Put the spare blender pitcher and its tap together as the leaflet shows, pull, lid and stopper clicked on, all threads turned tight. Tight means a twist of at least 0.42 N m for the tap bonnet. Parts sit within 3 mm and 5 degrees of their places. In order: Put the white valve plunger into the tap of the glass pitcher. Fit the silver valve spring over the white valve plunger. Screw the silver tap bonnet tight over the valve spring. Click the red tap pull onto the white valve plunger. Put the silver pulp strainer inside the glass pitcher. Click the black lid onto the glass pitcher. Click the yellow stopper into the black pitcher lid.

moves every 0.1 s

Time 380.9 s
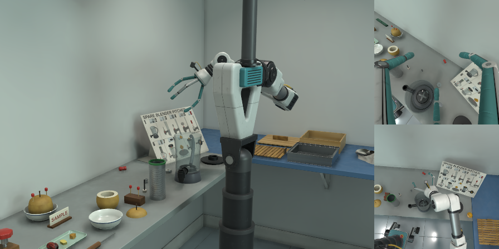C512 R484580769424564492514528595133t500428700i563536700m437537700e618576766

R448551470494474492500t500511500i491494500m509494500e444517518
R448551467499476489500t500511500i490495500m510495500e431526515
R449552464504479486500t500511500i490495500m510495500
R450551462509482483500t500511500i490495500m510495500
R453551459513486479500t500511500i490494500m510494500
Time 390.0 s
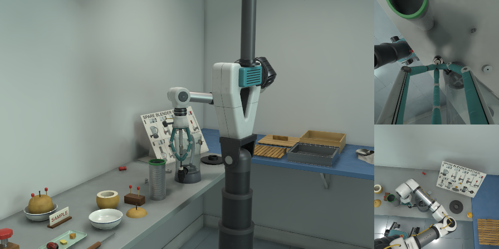C512 R493641729502600495498505600002t500493699i506504698m494504699e568578776

R500506499
R500506498
R500505498
R500505498
R500506499
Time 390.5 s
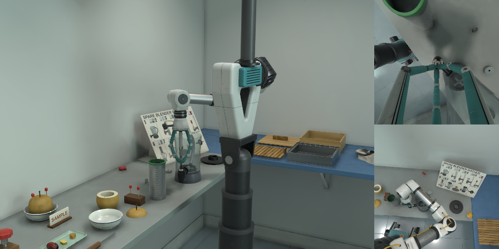C512 R493644729501600495498505600002t500493699i506504698m494504699e568579776

R500506499
R500506499
R500506498
R500506498
R500505498
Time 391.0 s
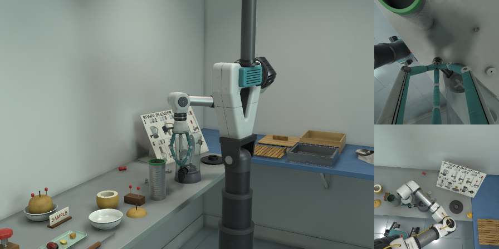C512 R493647729502600495498505600002t500493699i506504698m494504699e569580775

R500505498
R500506498
R500506498
R501505499
hold
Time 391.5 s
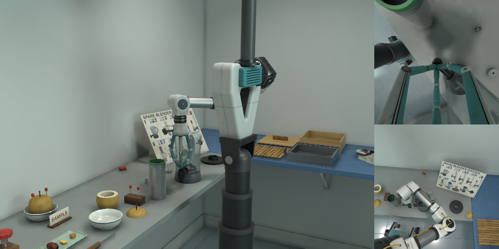C512 R493650728502600495498505600002t500493699i506504698m494504699e569581775

hold
hold
hold
Rt500501500i500500501m501500500
R500498498500501500500t500500501i500500501m500500501
R500496498t500499500i501500500m499500500
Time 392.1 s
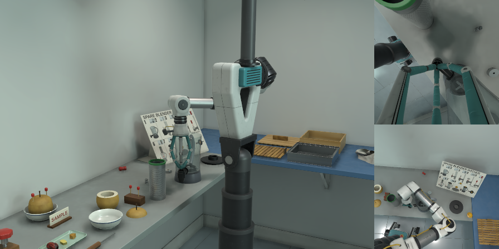C512 R493650729501600495498505600004t500493700i508504700m493504700e569581775

R500492499500499500500t500498499i501500499m499500499
R499482499t500498499i502501499m498501499
R497473500t500497500
R484472499501502500500t500491500i507505500m493504500
R468479498501504500500t500491500i507504500m493504500
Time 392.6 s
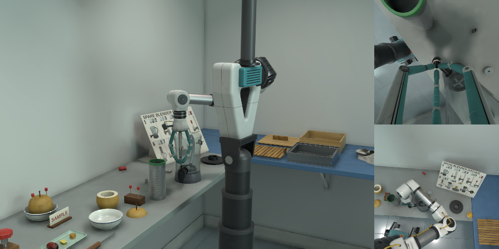C512 R491643729501600495498505600012t500488700i511506699m490506699e567579776

R450497497501507500500t500493500i506503501
R439513499502509500500i503501501m497502501
R438528507503511500500
R440535517503511501500
R446540527503511501500
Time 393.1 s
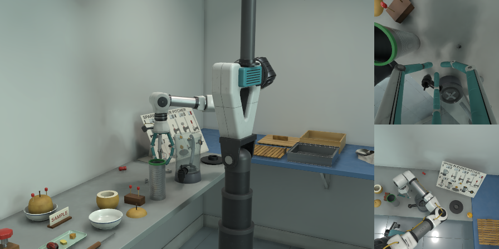C512 R468648731502600497511503599026t500481699i517509700m483510700e547583770

R451540534503510502500
R459538535503509502500
R467533532502507502500
R480522521
R490510510501502501500
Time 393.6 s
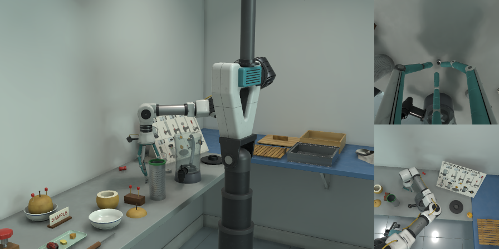C512 R451664744501600499523501597026t500481699i517509700m483510700e538586764

hold
R500499499
hold
hold
R501503498e502505498
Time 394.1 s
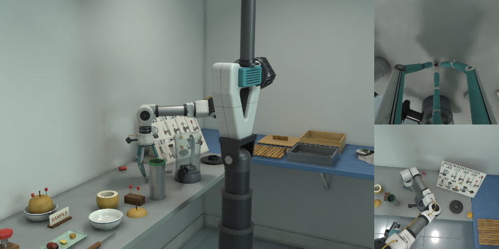C512 R450665745500600500523500597026t500481699i517509700m483510700e537586764

R501508497
R501513497
R501515498
R500514499
R500511499
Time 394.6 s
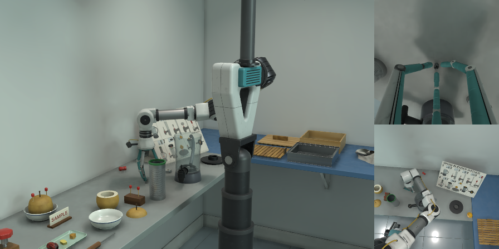C512 R450670744500600500523500597026t500481699i517509700m483510700e538588763

R500506499
hold
hold
hold
Rt500508500i493496500m507496500
hold
